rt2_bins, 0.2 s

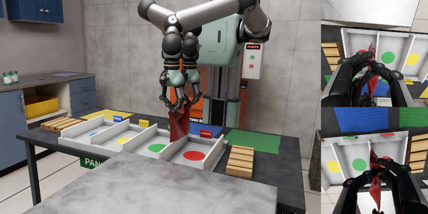R 462 72 209, -1 0 -100, -15 99 0, 0, tips 0 -1 139, 23 15 146, 0 11 150, -23 16 146. L 635 93 222, 0 0 -100, 15 -99 0, 0, tips 0 -2 141, 23 -13 145, 0 -18 146, -23 6 144. Base. Camera 1414 594 460, -79 -56 -25, -58 82 1

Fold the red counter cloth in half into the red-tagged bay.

0 127 129 117 128 128 128 255 128 128 128 128 128 128 128 128 128 128 128 128 126 128 120 128 128 128 255 128 128 128 128 128 128 128 128 128 128 128 128 128 128 128
